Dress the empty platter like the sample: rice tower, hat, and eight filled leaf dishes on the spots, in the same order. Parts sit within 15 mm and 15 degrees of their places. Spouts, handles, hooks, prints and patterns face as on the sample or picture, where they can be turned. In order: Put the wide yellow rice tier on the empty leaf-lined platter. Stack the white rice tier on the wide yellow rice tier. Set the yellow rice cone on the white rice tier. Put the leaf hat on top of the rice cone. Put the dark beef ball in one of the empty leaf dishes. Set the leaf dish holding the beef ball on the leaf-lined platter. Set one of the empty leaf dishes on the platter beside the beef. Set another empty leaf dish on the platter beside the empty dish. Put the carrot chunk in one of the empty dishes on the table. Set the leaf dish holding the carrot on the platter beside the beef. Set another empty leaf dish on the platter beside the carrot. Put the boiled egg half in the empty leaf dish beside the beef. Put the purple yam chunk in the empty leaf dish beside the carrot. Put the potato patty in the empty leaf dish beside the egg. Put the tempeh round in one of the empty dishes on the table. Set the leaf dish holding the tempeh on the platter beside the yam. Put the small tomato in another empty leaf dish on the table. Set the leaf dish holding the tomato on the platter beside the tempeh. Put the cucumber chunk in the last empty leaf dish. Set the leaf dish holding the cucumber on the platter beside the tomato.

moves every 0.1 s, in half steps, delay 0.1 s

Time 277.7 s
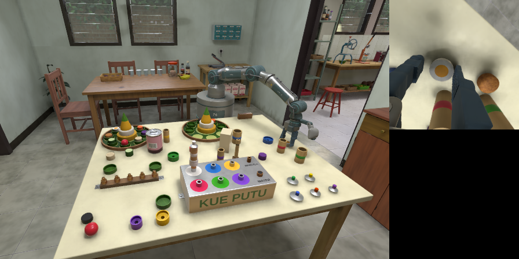C527 R659673529503600495549494413062e607572606

hold
hold
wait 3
R496486504
R490474505
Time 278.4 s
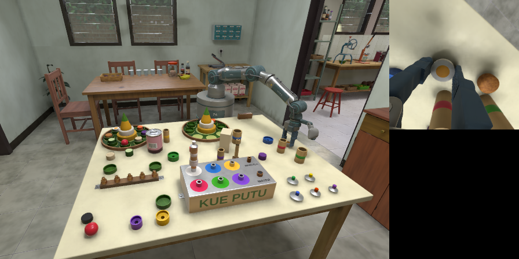C527 R659673529503600495549495413046e607572606

R475454513
R459440520
R440428529
R426426534
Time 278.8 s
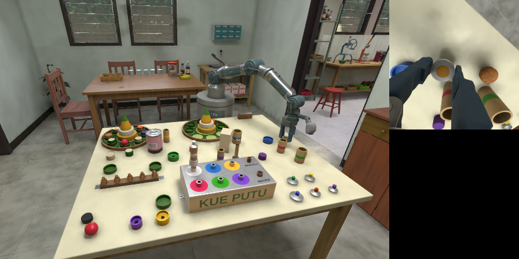C527 R653664532503600495549494413046e604562608

R418426537
R416430539
R414436541
R414438541
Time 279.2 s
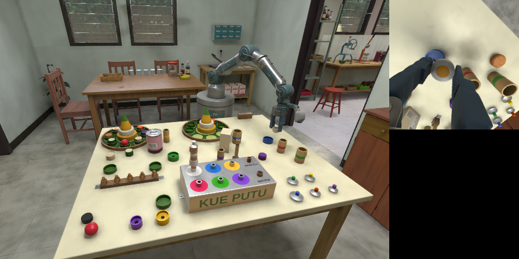C527 R637650539504600495549494413046e594540614

R412440541
R409442543
R407446543
R405448543
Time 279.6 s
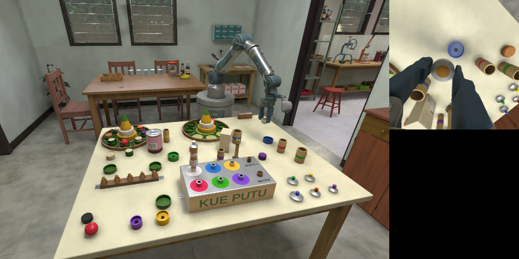C527 R619638547504600495549493413046e583524623

R405450543
R405452543
R403454543
R403456545
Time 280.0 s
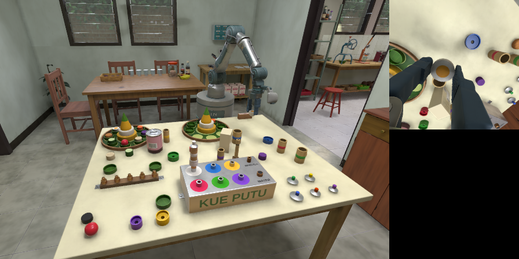C527 R600629556504600495549493413046e572512634

R401460544
R401462544
R401466544
R401468546
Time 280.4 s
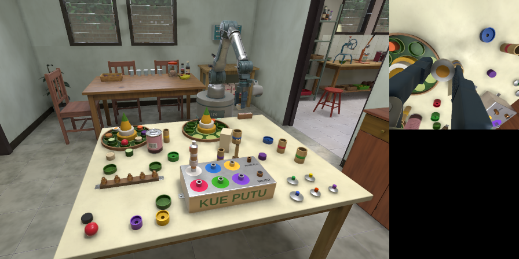C527 R580621565504600495549493413046e562504645

R399472546
R397476546
R397480544
R397486546
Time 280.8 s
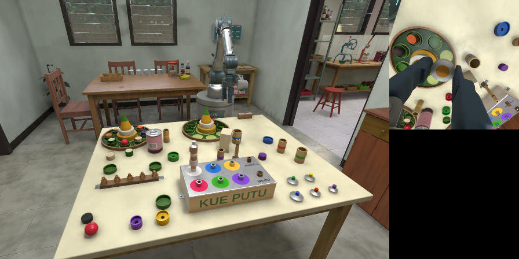C527 R559616574504600495549493413046e554499657

R397492546
R397498546
R397506546
R397516546
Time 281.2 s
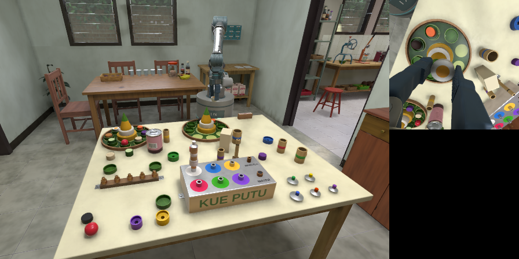C527 R538615584504600495549493413046e549497665

R401528544
R405540543
R412554539502500504500
R420566535
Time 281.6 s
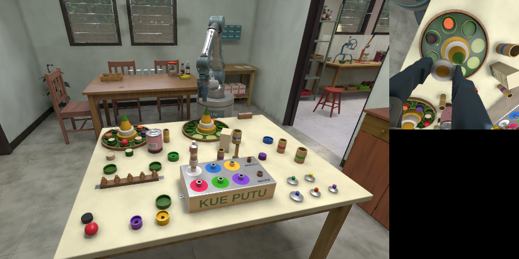C527 R519622593505600495549493413046e544497666

R432580530
R442590525
R457598520
R467602514
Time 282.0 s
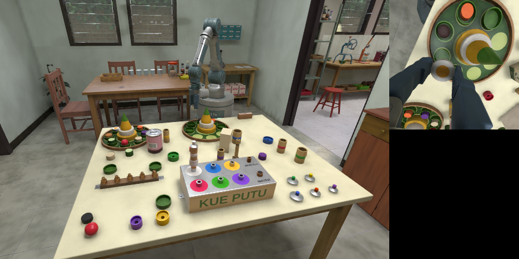C527 R505639598504600495549494413046e535501657

R479594509
R490582507
R498556504
R500534504
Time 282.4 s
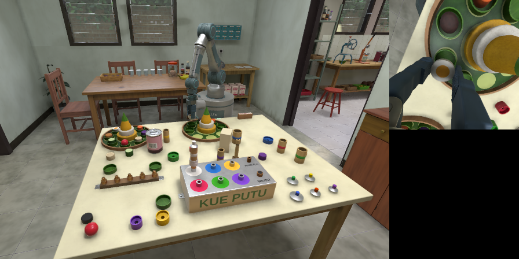C527 R501658600504600496549495413046e524509644

R502514502
hold
hold
hold
hold
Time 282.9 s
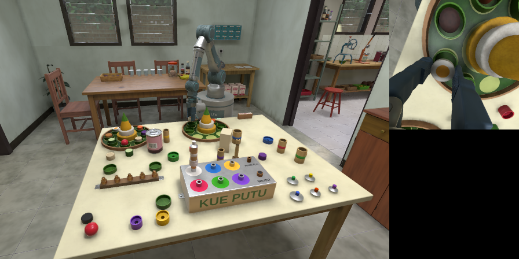C527 R501661600503600495549495413046e522511640

hold
R502496500
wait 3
R504508502498500500500
R504520502
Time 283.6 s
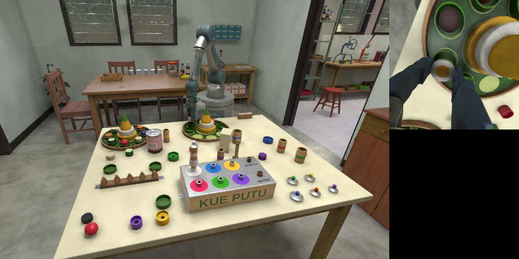C527 R501661600503600495549494413046e522511640

R504528502
R502530500
R502526500
R502518502500500500505
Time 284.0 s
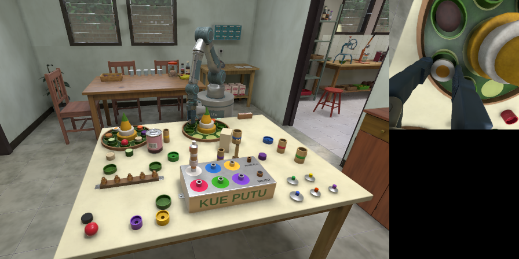C527 R502668600503600495549494413046e519516635

R502508502
R502502502
hold
hold
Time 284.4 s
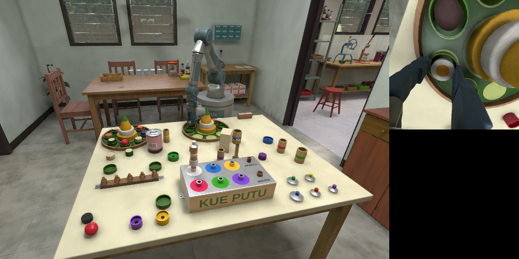C527 R502669600503600495549494413051e519517634

hold
R502486502
R502472500
R502448500
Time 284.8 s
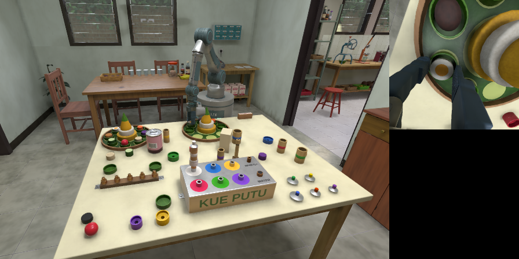C527 R502668600503600495549494413051e519516635

R504426502
R504404500
R506392498
R513386491
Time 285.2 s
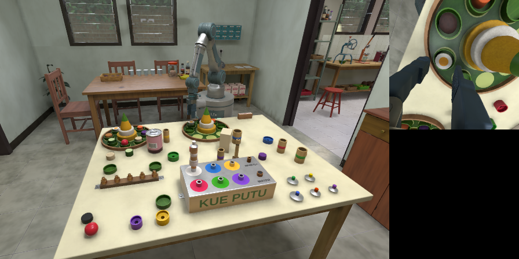C527 R502652599503600495549494413051e525508645

R521390483498498500500
R536400468498496502500
R549412453498496502500
R564432440498496502500
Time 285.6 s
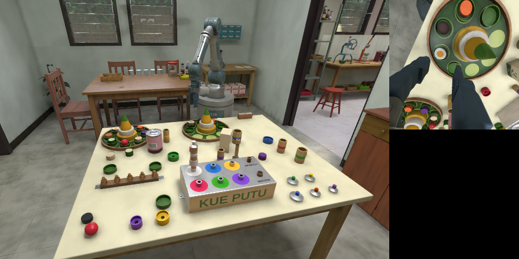C527 R507630594502600493550493414051e536500659

R572452430496496502500
R578472424496494502500
R581486422496494502507
R581496420496494504500
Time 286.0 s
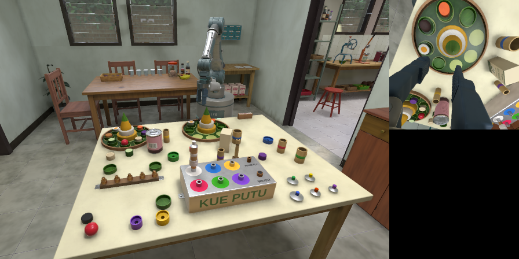C527 R522622579500600492553493416051e543499659

R581502420494494504500
R581510420494494502500
R581514420494494502500
R579518420494494504500
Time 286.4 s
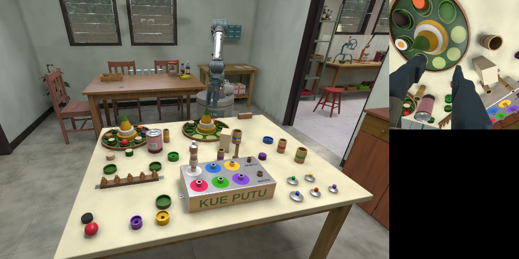C527 R538623563497599489557493418058e547502649

R579520422494494504500
R579522422494494502500
R579524422496494502500
R577526422496494504500
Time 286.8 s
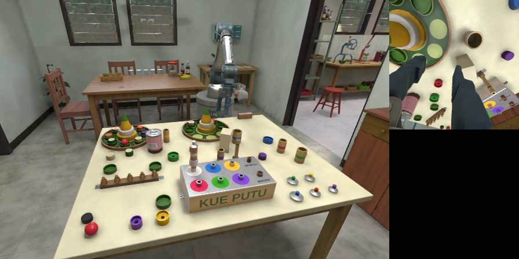C527 R554627546495599486560492421058e553509636

R576528424494494504500
R576530424494494504500
R574532426494494502500
R574534424496494502500
